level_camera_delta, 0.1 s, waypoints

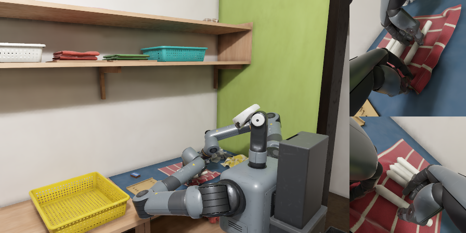R 121 632 1395, 0 100 0, -63 0 78, 28, tips 17 24 124, 26 69 125, 6 69 125, -15 69 121. L 73 638 1287, -1 100 -1, 12 -1 -99, 0, tips 19 -58 117, 25 -65 123, 6 -42 122, -13 -53 121. Base. Camera 663, 0 20 98, 100 2 0

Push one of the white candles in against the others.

R500507500500500500499t500500500i500500500m500500500r500499500 L500499500500499500500t502488493i499511496m500504497r500500500
